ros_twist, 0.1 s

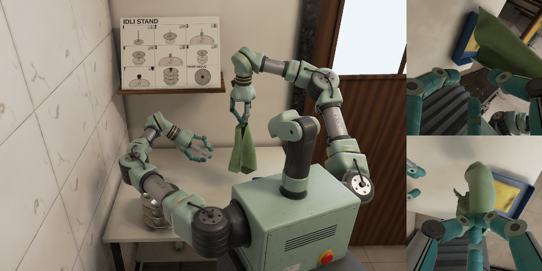R 518 -100 358, 0 -1 -100, -53 -85 1, 0, tips 0 -6 147, 6 3 145, -9 6 148. L 544 38 208, -38 -73 -57, 63 -65 41, 39, tips 0 27 147, 24 -14 146, -24 -14 147. Base. Camera -498 429 959, 81 -29 -51, -35 -94 -2

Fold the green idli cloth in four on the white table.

right_twist: {linear: {x: 0.004, y: 0.003, z: 0.000}, angular: {x: 0.00, y: 0.00, z: 0.47}}
right_gripper: {position: 0.004}
right_thumb: {thumb_x: 0.000, thumb_y: 0.000, thumb_z: 0.000}
right_index: {index_x: 0.000, index_y: 0.000, index_z: 0.000}
right_middle: {middle_x: 0.000, middle_y: 0.000, middle_z: 0.000}
left_twist: {linear: {x: -0.008, y: 0.001, z: -0.022}, angular: {x: 0.01, y: -0.01, z: -0.10}}
left_gripper: {position: 0.040}
left_thumb: {thumb_x: 0.000, thumb_y: 0.000, thumb_z: 0.000}
left_index: {index_x: 0.000, index_y: 0.000, index_z: 0.000}
left_middle: {middle_x: 0.000, middle_y: 0.000, middle_z: 0.000}
cmd_vel: {linear: {x: 0.000, y: 0.000}, angular: {z: 0.00}}
